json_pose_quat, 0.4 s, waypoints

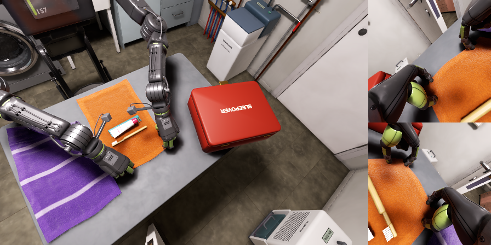R 685 -104 18, 0 1 -100, 90 44 0, 36, tips 15 22 124, 24 72 125, 7 72 125, -10 40 66, -22 39 60. L 691 84 21, 0 0 -100, -99 16 0, 36, tips 15 -21 124, 24 -72 125, 7 -72 125, -10 -40 66, -21 -39 60. Base. Camera 890 -112 737, -26 39 -88, 62 77 16
{"right": {"position": [0.685, -0.104, 0.018], "rotation": [0.002, -0.527, -0.850, -0.002], "gripper": 0.036, "thumb": [0.015, 0.022, 0.124], "index": [0.024, 0.072, 0.125], "middle": [0.007, 0.072, 0.125], "ring": [-0.010, 0.040, 0.066], "little": [-0.022, 0.039, 0.060]}, "left": {"position": [0.691, 0.084, 0.021], "rotation": [0.000, 0.648, -0.761, 0.001], "gripper": 0.036, "thumb": [0.015, -0.021, 0.124], "index": [0.024, -0.072, 0.125], "middle": [0.007, -0.072, 0.125], "ring": [-0.010, -0.040, 0.066], "little": [-0.021, -0.039, 0.060]}, "base": [0.000, 0.000, 0.000]}

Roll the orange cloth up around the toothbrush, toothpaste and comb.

{"right": {"position": [0.685, -0.104, 0.011], "rotation": [0.002, -0.527, -0.850, -0.003], "gripper": 0.035, "middle": [0.007, 0.073, 0.125], "ring": [-0.010, 0.041, 0.066], "little": [-0.021, 0.039, 0.060]}, "left": {"position": [0.690, 0.083, 0.013], "rotation": [0.000, 0.648, -0.761, 0.002], "middle": [0.006, -0.072, 0.126], "little": [-0.021, -0.039, 0.059]}}
